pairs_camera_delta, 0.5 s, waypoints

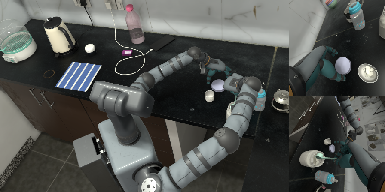R 391 -13 1295, 48 29 83, -71 -43 56, 0, tips 15 42 124, 16 53 125, 6 45 63, -10 43 56, -22 42 51. L 371 -81 1531, 19 65 74, -98 21 7, 85, tips 15 3 125, 23 -97 126, 6 -97 125, -10 -40 66, -22 -39 60. Camera 2060, -19 -65 -74

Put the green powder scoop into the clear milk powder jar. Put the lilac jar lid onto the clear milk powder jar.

R: position x=+9 y=+34 z=+33 rotation rx=+0.0 ry=+0.0 rz=+0.1 grip=+1 thumb thumb_x=+6 thumb_y=+30 thumb_z=-16 index index_x=+7 index_y=-31 index_z=-18 middle middle_x=+0 middle_y=+0 middle_z=+0 ring ring_x=+0 ring_y=+0 ring_z=+0 little little_x=+0 little_y=+0 little_z=+0 | L: position x=+4 y=+14 z=+15 grip=+1 index index_x=+0 index_y=-1 index_z=+0 middle middle_x=+0 middle_y=+0 middle_z=+1 ring ring_x=+0 ring_y=+0 ring_z=+1 little little_x=+1 little_y=+0 little_z=+1
